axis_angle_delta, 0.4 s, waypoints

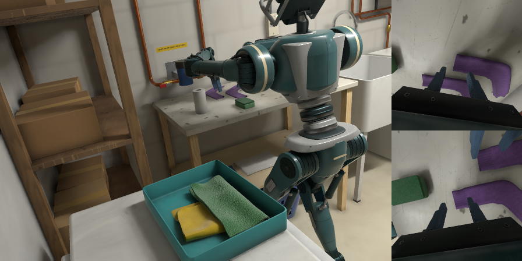R 506 9 947, 5 27 -96, 100 -1 5, 49. L 597 111 944, 6 -21 -98, 100 0 6, 50. Base. Camera -930 816 1390, 87 -31 -38, -38 -91 -14

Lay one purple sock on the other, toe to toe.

right position: 0.0 -0.1 -5.5; rotation: -0.14 -0.99 -0.04 0.4
left position: 0.3 -0.6 -5.4
base: 0.0 0.0 0.0
